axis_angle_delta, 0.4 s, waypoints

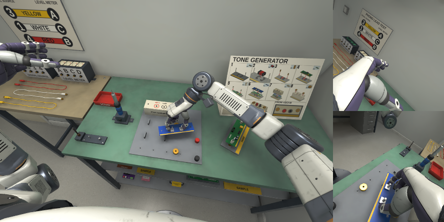R 464 21 937, -25 -7 -97, -30 95 0, 33, tips 15 14 125, 15 79 126, 7 44 64, -10 41 57, -21 41 52. L 443 401 1247, 76 -56 -33, -61 -79 -6, 96, tips 15 12 123, 21 -106 124, 4 -106 125, -13 -107 122, -28 -104 102. Base. Camera 126 12 1446, 64 10 -76, 15 -99 0

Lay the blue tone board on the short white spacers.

right position: 1.9 -10.0 2.2; rotation: -0.03 0.01 1.00 16.1; gripper: 1.8; thumb: 0.0 1.7 -0.2; index: 0.2 -1.7 -0.2; middle: 0.0 0.1 -0.1; ring: 0.0 0.0 0.0; little: 0.0 0.1 -0.1
left position: 0.0 0.0 0.0
base: 0.0 0.0 0.0
